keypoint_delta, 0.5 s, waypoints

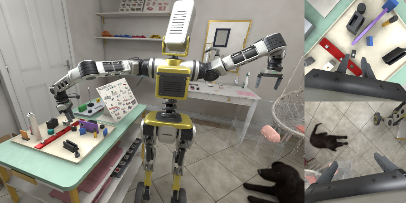R 797 221 907, 0 100 0, -99 0 14, 110. L -508 460 785, 20 98 5, 24 -1 -97, 36. Base. Camera 560, 2 37 93, 100 -4 0

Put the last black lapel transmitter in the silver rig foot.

R500501500 L500563504498501500498501500 B500500500
